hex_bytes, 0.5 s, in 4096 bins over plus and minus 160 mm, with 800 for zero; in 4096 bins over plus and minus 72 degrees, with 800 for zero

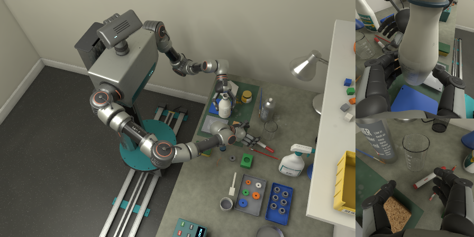R 268 1477 828, 77 60 22, 33 -7 -94, 82, tips 0 -51 145, 23 48 147, 0 48 147, -23 49 147. L 137 1423 967, 4 43 -90, -100 1 -5, 59, tips 0 42 145, 23 -32 146, 0 -35 146, -23 -34 147. Base. Camera 1551, -7 84 54, 100 9 0

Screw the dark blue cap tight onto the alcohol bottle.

6937E06048BB65B6D75A5800800800800800800800800800800800800800800800800800800A70800800800800800800800800800800800800800800800
